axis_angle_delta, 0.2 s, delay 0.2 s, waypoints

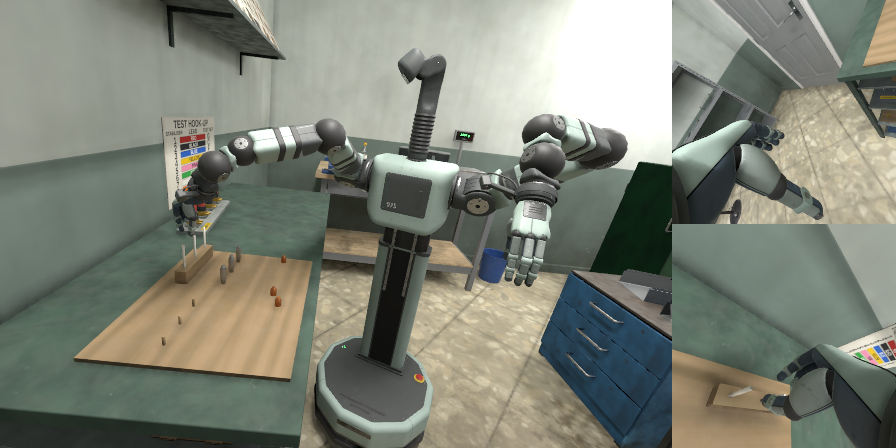R 571 -450 142, 0 0 -100, -11 -99 0, 13, tips 13 21 105, 12 57 105, 5 37 63, -8 34 56. L 505 267 242, 0 0 -100, -100 0 0, 81, tips 13 10 103, 18 -89 104, 3 -89 105, -11 -90 102. Base. Camera 1077 158 455, -87 -35 -34, -41 91 11

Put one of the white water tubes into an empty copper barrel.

right position: 1.4 1.0 -1.5; rotation: 0.65 -0.66 0.38 0.2; gripper: 1.4; thumb: 0.0 0.0 0.0; index: 0.1 0.0 0.0; middle: 0.0 0.0 0.0; ring: 0.0 0.0 0.0
left position: 0.0 0.0 0.0; rotation: 0.28 -0.93 -0.24 0.1
base: 0.0 0.0 0.0
